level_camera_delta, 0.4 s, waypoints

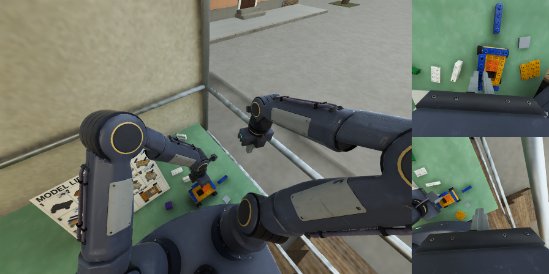R 177 500 329, 0 100 0, 97 0 24, 0. L -31 707 275, 0 100 1, 57 1 -82, 9. Base. Camera 805, 0 78 62, 100 0 0

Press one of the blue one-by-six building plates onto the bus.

R500500501 L501514491499503500491
